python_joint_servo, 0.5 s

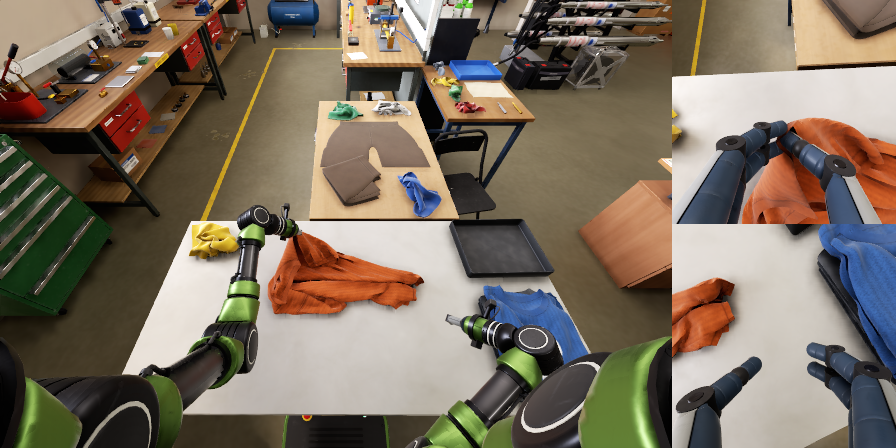R joints 53 -19 121 49 -103 68, 342 -379 155, 34 -8 -94, -43 -90 -8, 49, tips 0 -33 146, 12 33 146, -12 33 146. L joints 2 19 79 41 -80 68, 689 172 161, 50 0 -87, -12 -99 -7, 0, tips 0 4 145, 12 -5 147, -12 -4 146. Torso joints 748. Base. Head 0 52. Camera 108 0 947, 62 0 -79, 0 -100 0
right.servo_j([0.923, -0.334, 2.121, 0.861, -1.800, 1.183])
right.gripper.move(0.049)
right.move_thumb(0.000, -0.033, 0.146)
right.move_index(0.012, 0.033, 0.146)
right.move_middle(-0.012, 0.033, 0.146)
left.servo_j([0.042, 0.338, 1.376, 0.719, -1.393, 1.185])
left.gripper.move(0.000)
left.move_thumb(0.000, 0.004, 0.145)
left.move_index(0.012, -0.005, 0.147)
left.move_middle(-0.012, -0.004, 0.146)
torso.move(0.748)
base.move(0.000, 0.000, 0.000)
head.move(0.001, 0.902)

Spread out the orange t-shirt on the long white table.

right.servo_j([0.462, -0.196, 1.988, 0.777, -1.734, 1.314])
right.gripper.move(0.045)
right.move_thumb(0.000, -0.032, 0.145)
right.move_index(0.012, 0.030, 0.147)
right.move_middle(-0.012, 0.030, 0.147)
left.servo_j([0.042, 0.337, 1.378, 0.720, -1.392, 1.186])
left.move_thumb(0.000, -0.027, 0.124)
left.move_index(0.012, 0.021, 0.132)
left.move_middle(-0.012, 0.019, 0.132)
head.move(0.000, 0.903)
